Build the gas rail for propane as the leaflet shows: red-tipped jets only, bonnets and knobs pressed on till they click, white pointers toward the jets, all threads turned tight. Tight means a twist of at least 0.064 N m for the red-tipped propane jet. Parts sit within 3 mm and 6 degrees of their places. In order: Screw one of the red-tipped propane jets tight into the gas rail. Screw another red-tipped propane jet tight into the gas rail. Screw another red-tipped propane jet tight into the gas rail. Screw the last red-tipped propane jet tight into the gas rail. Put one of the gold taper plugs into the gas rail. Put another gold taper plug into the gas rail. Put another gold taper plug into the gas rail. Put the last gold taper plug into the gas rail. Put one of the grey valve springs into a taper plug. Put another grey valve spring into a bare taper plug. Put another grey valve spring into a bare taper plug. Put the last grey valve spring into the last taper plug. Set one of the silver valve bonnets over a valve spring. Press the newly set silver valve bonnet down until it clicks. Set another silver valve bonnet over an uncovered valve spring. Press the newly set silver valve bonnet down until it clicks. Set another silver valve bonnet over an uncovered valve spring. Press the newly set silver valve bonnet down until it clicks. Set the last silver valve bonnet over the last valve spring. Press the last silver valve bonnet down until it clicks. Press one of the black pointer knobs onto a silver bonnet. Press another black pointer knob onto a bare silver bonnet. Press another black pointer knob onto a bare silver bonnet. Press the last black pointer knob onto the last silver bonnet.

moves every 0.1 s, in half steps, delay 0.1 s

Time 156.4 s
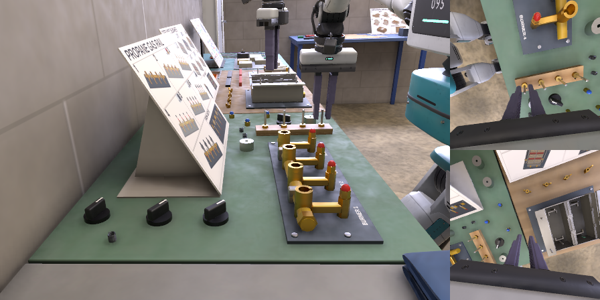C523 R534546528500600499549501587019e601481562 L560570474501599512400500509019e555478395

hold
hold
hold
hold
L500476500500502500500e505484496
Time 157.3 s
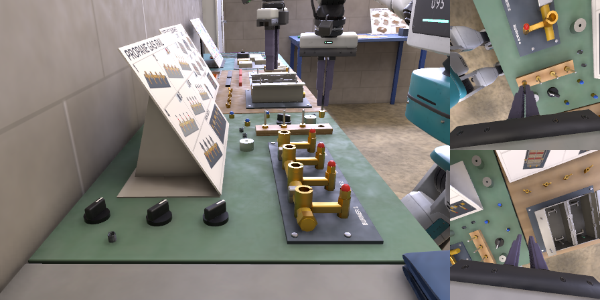C523 R534546528500600499549501587019e601481562 L559558471503599512403499526004e556474391

L463466396498574499500e486514404
L460488385498576499500e489524399
R500500500 L459498382498576499500e494530406
L457502381498576499500e502530408
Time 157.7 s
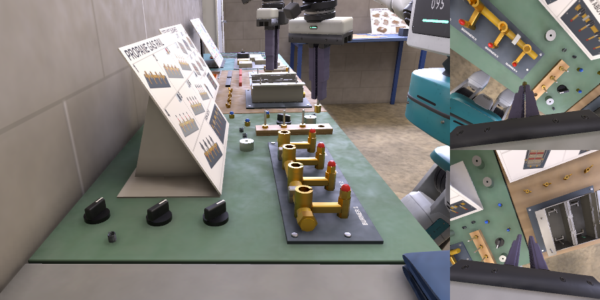C523 R534546528500600499549501587019e601481562 L551551448509599509433499574004e553476370

L458504380498576499500e508528413
L460502381497576501500e513526421
L459502382499576502500e518522428
L457502381497578501500e522524430
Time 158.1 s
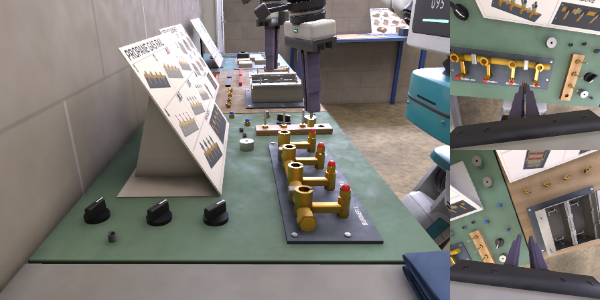C523 R534546528500600499549501587019e601481562 L540551419512599502492499600004e555484346

L458502384497576501500e525520436
L463502396500566500500e524516447
L468504412498556499500e524510456
L477506438497542501500e514510474
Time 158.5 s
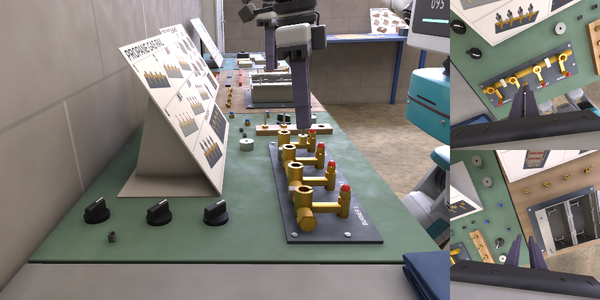C523 R534546528500600499549501587019e601481562 L532551398512599497537499593004e559487336

L486506463499526502500e509508482
L493504483499512502500
hold
hold
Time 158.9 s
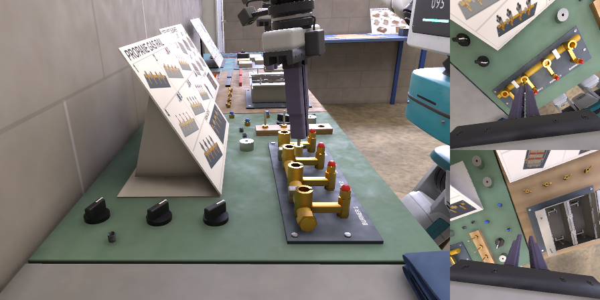C523 R534546528500600499549501587019e601481562 L529552391510599494553500585005e562489331

hold
hold
L498506504501502498500
L494514506
L495518504
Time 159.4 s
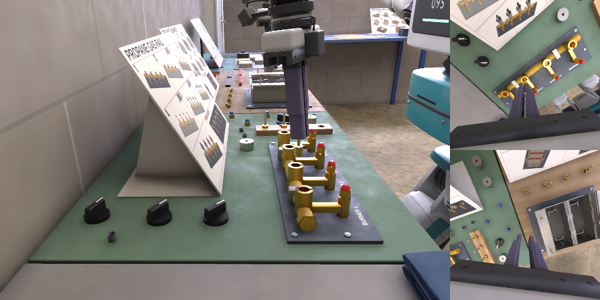C523 R534546528500600499549501587019e601481562 L529553391510599494553500585005e562489331

L496518503
L497516501
L499516502
L500514500
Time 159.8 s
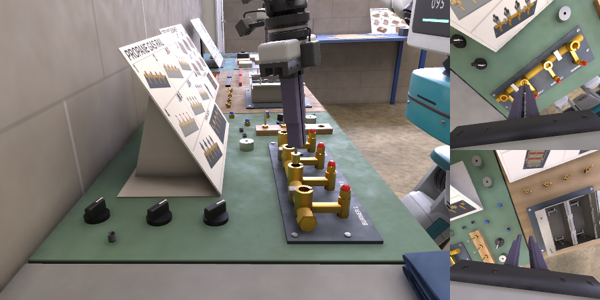C523 R534546528500600499549501587019e601481562 L528557392511599494553499585005e561491332

L500514500
L500512500
L500512500
L500514500
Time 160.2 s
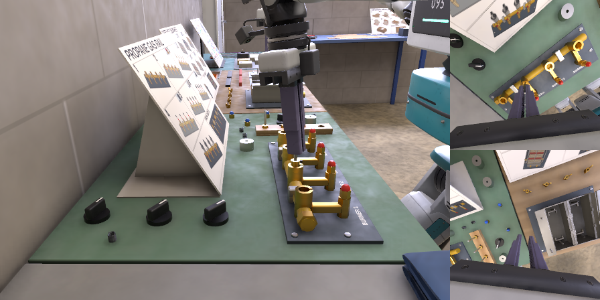C523 R534546528500600499549501587019e601481562 L528560392511599494553499585005e560493332

L500516500
L500510500
hold
hold
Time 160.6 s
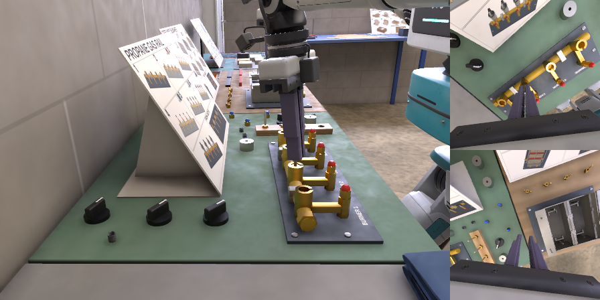C523 R534546528500600499549501587019e601481562 L528562392511599494553499585005e560494332

L500502500500502500510
hold
hold
hold
hold
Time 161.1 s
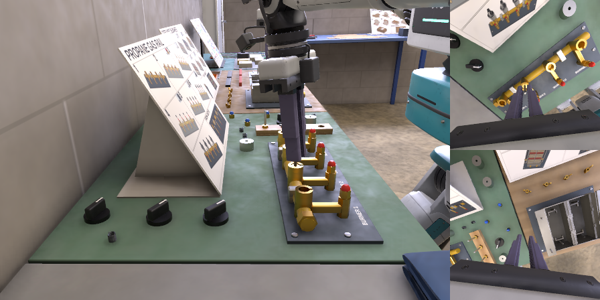C523 R534546528500600499549501587019e601481562 L528563392511599494554499584015e560494332

hold
R504502488 L500488500
R510508469502496501500 L500470500
R517514443502490501500 L508454489501500503504e513476489
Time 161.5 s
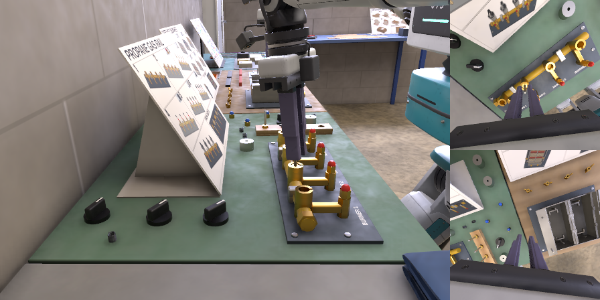C523 R534546526500600500548500588019e601481562 L528561392511599494554500584015e560494332

R523520419500486500500 L524444468503500504500e534474462
R528522402500482500500 L542448443505498507500e557484436
R531524392500480500500 L556462426507500508500e578498419
R532526386498480499500 L560476423505500507500e587506419
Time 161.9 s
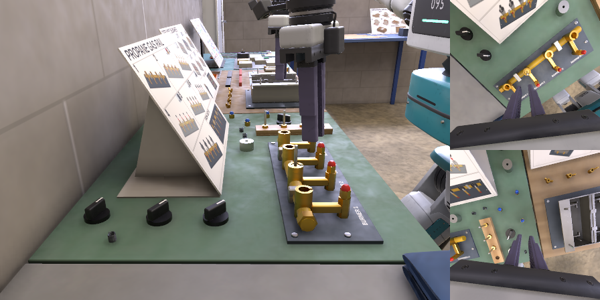C523 R540551504499600501536499593019e593477557 L537549380505600497554500584019e572489318

R532528386498480499500 L555482432503500506500
R531528396498482499500 L543486446503500504500
R527522408498484499500 L529492463501500503500
R521516427497488501500 L515496481
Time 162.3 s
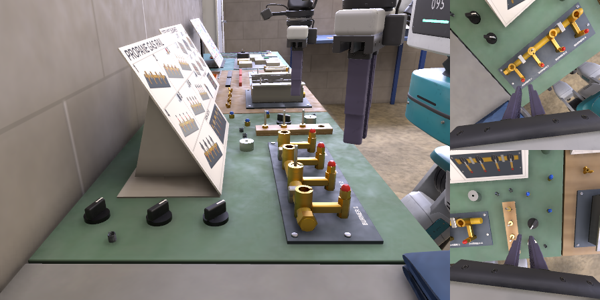C523 R546557483500600501524499597019e583474548 L546546369501600500554500584019e585492308

R514512453497492501500e478490470 L507498492500500500500
R505506473498496499500
R501502489
hold
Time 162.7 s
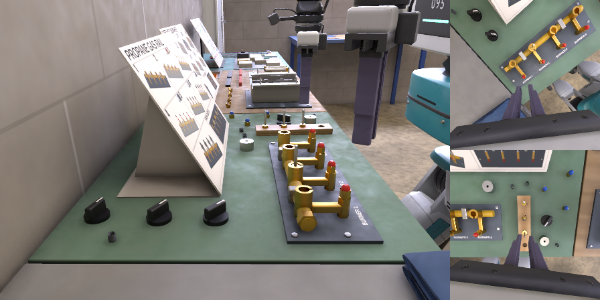C523 R548559474500600501519499598019e577472540 L547546367500600500554500584019e589492306

hold
R500500500
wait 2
R500522500
R500542500
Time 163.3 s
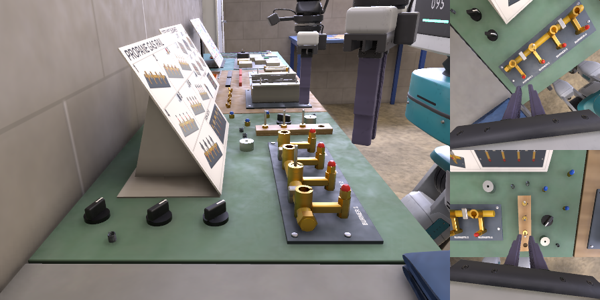C523 R548559474500600500519500598019e577472540 L547546367500600500554500584019e588492306

R500544500500498500500
R500536500
R502526501499500502500
R500516500
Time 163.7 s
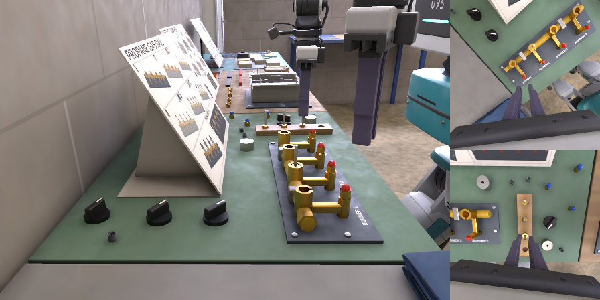C523 R548568474500600500518500598019e574476540 L547546367500600500554500584019e588492306

R500508500
hold
hold
R500500500500500500481
hold
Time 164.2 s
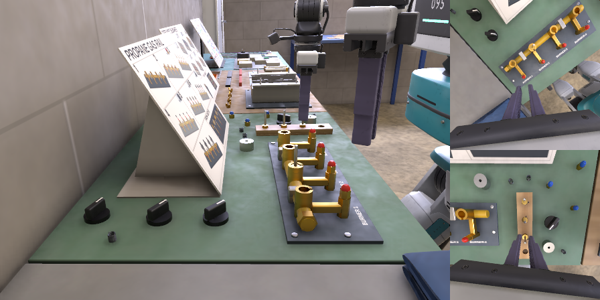C523 R548570474500600500518500598019e574477540 L547546367500600500554500584019e588492306

hold
hold
hold
hold
hold
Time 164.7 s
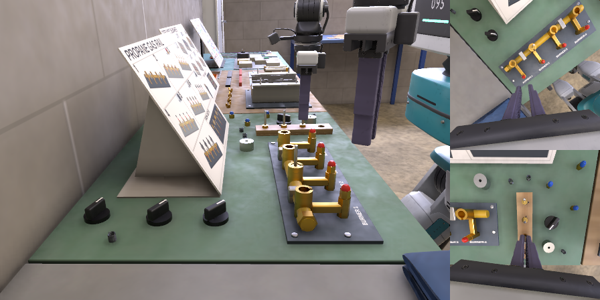C523 R548570474500600500518500598004e574477540 L547546367500600500554500584019e588492306

hold
R500480500
R497464494500504500500
R487464466500524500500
R472470435500544500500e470470434
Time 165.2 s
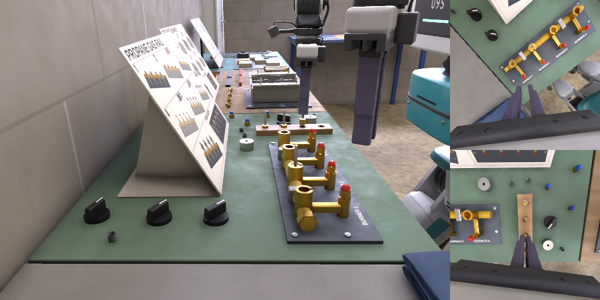C523 R548565472499600500522500598004e574475540 L547546367500600500554500584019e588492306

R463470417500554500500e465470418
R462470411498556499500e468476412
R462470411498558499500
R462470414499558502500
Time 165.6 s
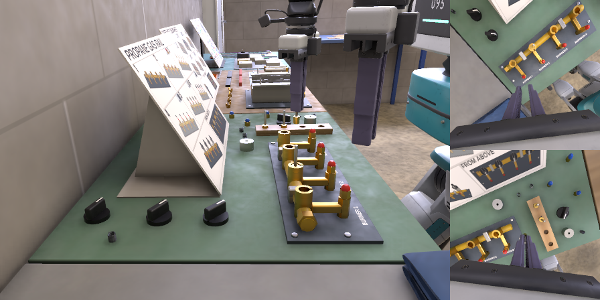C523 R539558454500600500559500580004e567469523 L547546367500600500554500584019e588492306

R467474421499552502500
R473478433499544502500
R478484452499530502500
R486490472499518502500
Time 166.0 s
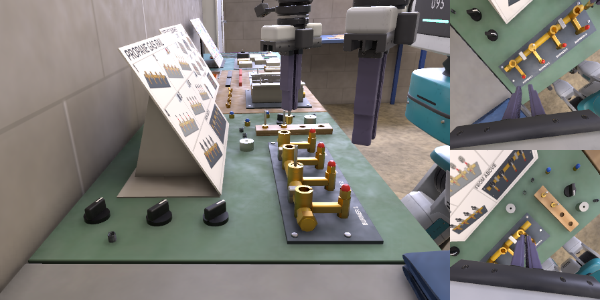C523 R532553437500600501586500552004e563466503 L547546367500600500554500584019e588492306

R493496487497510501500
hold
R500500500500500500500
hold
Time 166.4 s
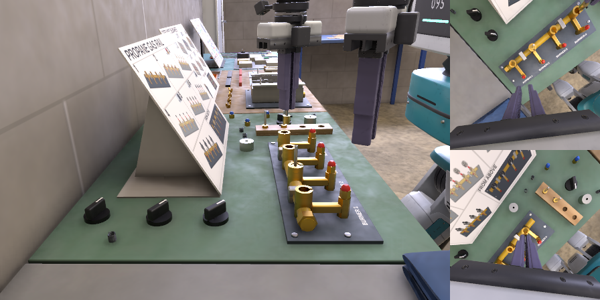C523 R531552435500600499588501548004e563466501 L547546367500600500554500584019e588492306

hold
hold
R498510508
R496518512
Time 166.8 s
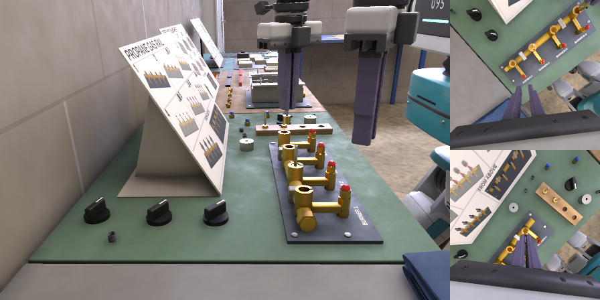C523 R531552435500600500588501548004e563466501 L547546367500600500554500584019e588492306

R495522509501500498500
R497520505
R499516502
R499514502
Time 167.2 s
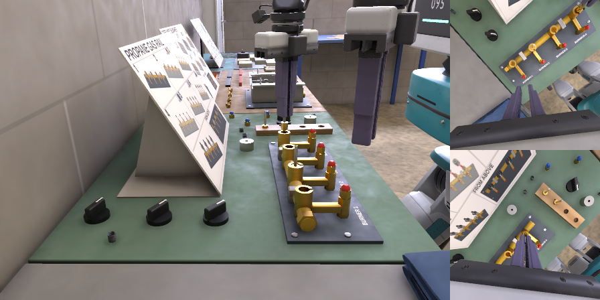C523 R530557437500600500588499548004e562469502 L547546367500600500554500584019e588492306

R500514500
R500514500
R500514500
R500514500
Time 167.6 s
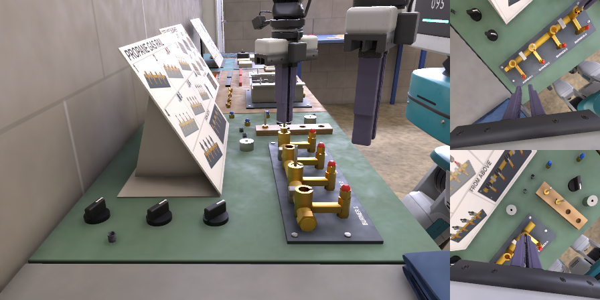C523 R530560437500600500588500548004e561470502 L547546367500600500554500584019e588492306

R500514500
R500514500
hold
hold
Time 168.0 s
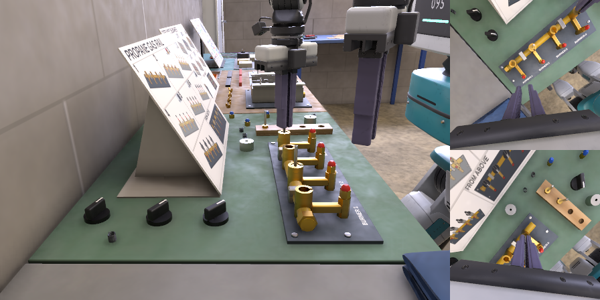C523 R530563437500600500588500548004e560471501 L547546367500600500554500584019e588492306

R499502502500500500510
hold
hold
hold
hold
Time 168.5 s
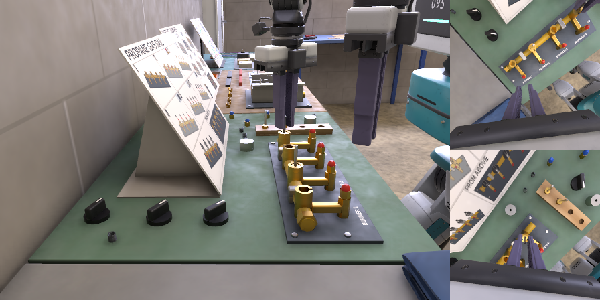C523 R530563437500600500588500548014e560471502 L547546367500600500554500584019e588492306

hold
R501496498 L498500499500498500500
R501482498 L495500497500482500500
R498464504500496500500 L492500493500460500500
R493452526500476500500 L489500487500438500500
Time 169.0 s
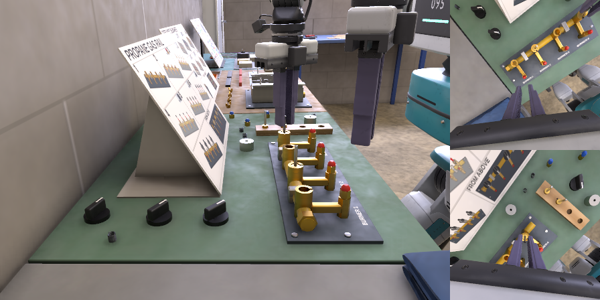C523 R530560437500600500588500548014e560471502 L546546367500600500545500589019e588492306

R491452550500454500504 L485500485500418500500
R486470577500436500500 L482500483500406500500e502496501
R482488593500424500500 L480500482498400499500e503492499
R480500601500418500500 L480500482498398499500e499494502
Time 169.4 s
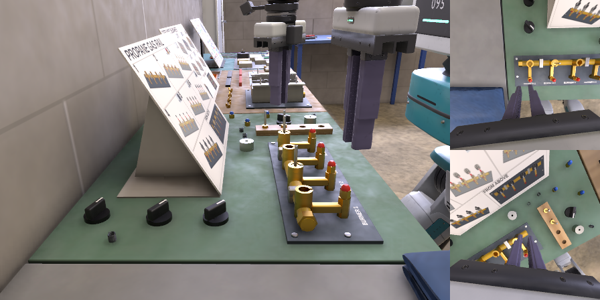C523 R528552450500600500563500578018e563469512 L543546363500600500482500598019e589492306

R479506598501420498500 L480500482500398500500e499498502
R482518584503428499500 L479500480499398502500e503498499
R486526568502440501500 L479500480499398502500e502494501
R493528542500456500500 L481500481500398500500
